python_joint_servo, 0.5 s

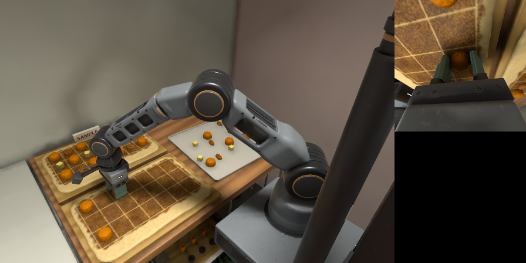R joints -39 46 81 0 54 -51, 483 338 42, 0 0 -100, 100 0 0, 40. Torso joints 487. Base. Camera -134 545 670, 62 -55 -56, -66 -75 1
arm.servo_j([-0.674, 0.806, 1.405, -0.003, 0.934, -0.898])
arm.gripper.move(0.040)
torso.move(0.487)
base.move(0.000, 0.000, 0.000)

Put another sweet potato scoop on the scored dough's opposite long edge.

arm.servo_j([-0.670, 0.767, 1.409, -0.003, 0.969, -0.903])
arm.gripper.move(0.050)
